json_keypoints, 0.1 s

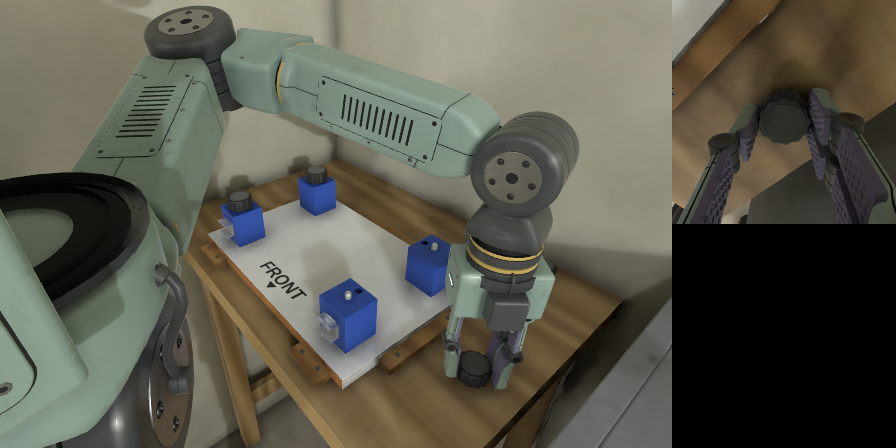R 541 -137 29, 0 0 -100, 58 -81 1, 38. Base. Camera 214 -207 410, 65 54 -54, 63 -78 -2
{"arm": {"points": [540.7, -136.0, 148.9, 524.1, -113.0, 28.7, 557.9, -160.2, 29.0]}, "base": [0.0, 0.0, 0.000]}

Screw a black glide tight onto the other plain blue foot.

{"arm": {"points": [547.0, -129.3, 179.9, 531.8, -111.2, 59.8, 562.7, -148.5, 60.0]}}
